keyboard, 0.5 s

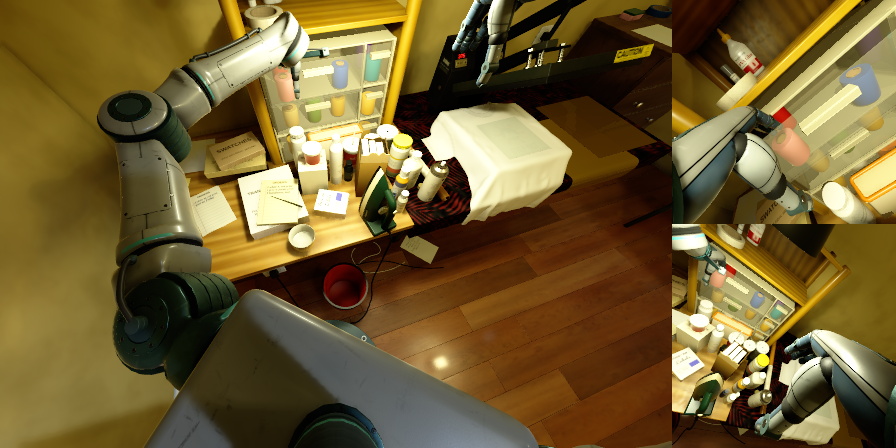R 235 196 443, 0 100 0, -6 0 100, 93, tips 15 -10 122, 21 103 119, 4 105 123, -13 105 119, -28 101 98. L -134 378 734, -8 96 26, 27 27 -92, 93, tips 15 10 122, 21 -104 119, 4 -105 123, -13 -106 119, -28 -102 98. Camera 774, 0 87 50, 100 0 0

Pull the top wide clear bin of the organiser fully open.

L> d17 f10 s61 index 0 2 0
